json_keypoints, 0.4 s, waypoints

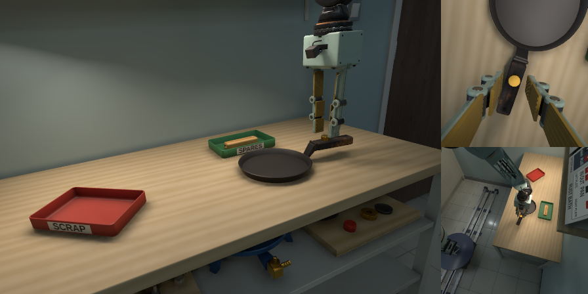R 772 389 897, 0 0 -100, 100 3 0, 43. Camera 241 927 1115, 87 -35 -34, -40 -91 -8
{"arm": {"points": [771.4, 389.1, 1017.3, 740.0, 388.3, 897.3, 803.3, 390.2, 897.4]}}

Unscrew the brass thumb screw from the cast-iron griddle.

{"arm": {"points": [771.8, 388.4, 1004.9, 743.6, 387.6, 884.8, 800.4, 389.4, 884.9]}}
